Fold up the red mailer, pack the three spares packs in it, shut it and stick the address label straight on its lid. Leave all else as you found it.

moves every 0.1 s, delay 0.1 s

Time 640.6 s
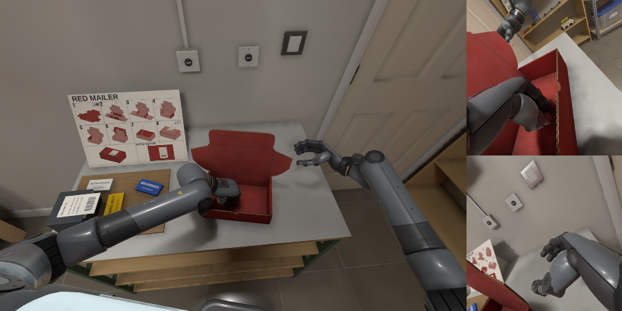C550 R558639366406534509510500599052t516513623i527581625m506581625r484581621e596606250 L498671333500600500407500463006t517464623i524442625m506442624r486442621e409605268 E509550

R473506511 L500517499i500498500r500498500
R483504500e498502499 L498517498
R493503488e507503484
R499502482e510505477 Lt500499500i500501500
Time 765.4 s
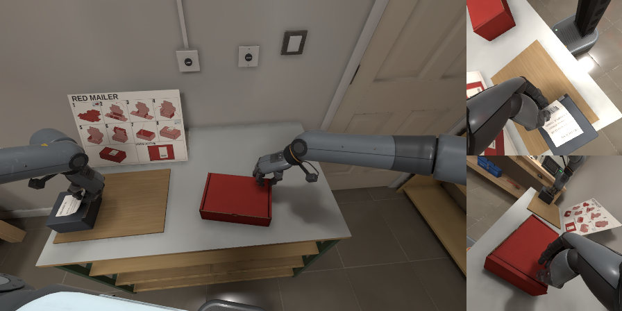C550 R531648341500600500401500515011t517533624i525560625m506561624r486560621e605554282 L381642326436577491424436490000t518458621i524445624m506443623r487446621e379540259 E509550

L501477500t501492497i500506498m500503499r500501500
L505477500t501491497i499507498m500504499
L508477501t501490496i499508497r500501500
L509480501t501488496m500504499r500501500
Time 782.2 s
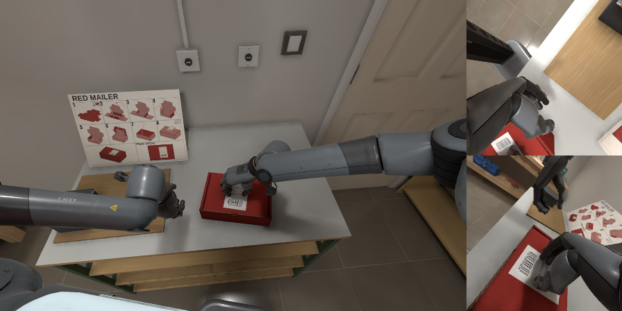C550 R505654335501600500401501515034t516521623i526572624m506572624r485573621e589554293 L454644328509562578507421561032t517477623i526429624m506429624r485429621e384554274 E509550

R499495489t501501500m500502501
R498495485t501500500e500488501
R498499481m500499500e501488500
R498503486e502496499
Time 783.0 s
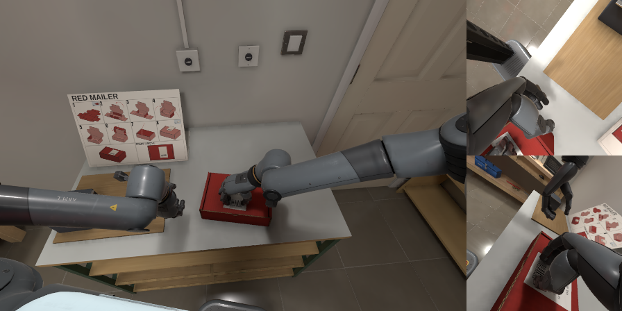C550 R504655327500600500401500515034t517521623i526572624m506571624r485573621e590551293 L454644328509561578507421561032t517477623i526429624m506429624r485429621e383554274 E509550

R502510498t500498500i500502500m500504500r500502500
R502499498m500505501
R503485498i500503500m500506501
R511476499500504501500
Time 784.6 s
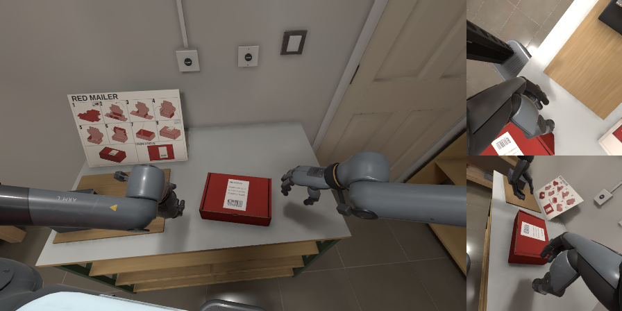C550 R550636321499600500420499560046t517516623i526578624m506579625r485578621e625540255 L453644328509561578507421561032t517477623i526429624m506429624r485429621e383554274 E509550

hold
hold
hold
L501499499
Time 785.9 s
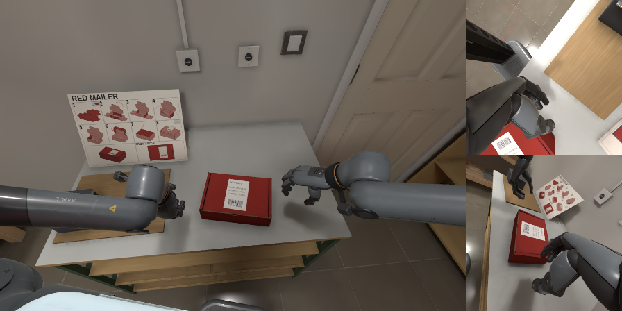C550 R550635321500600500420500560047t517515623i526578624m506579625r485578621e625540255 L454643327509561578507421561032t517477623i526429624m506429624r485429621e383554274 E509550

hold
hold
hold
hold
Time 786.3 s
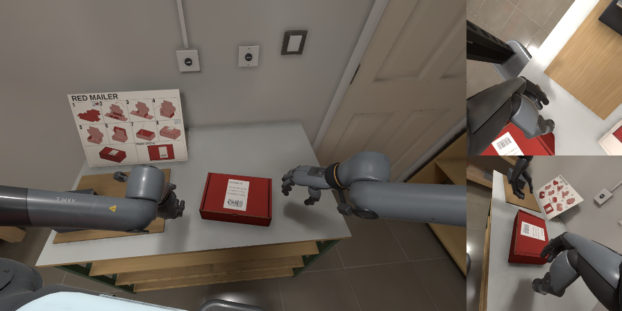C550 R550635321500600500420500560047t517515623i526578624m506579625r485578621e625540255 L454643327509562578507421561032t517477623i526429624m506429624r485429621e383554274 E509550

hold
hold
hold
hold
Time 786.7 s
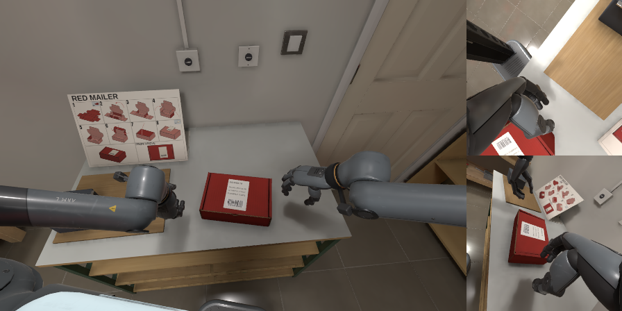C550 R550635321500600500420500560047t517515623i526578624m506579625r485578621e625540255 L454643327509561578507421561032t517477623i526429624m506429624r485429621e383554274 E509550

done
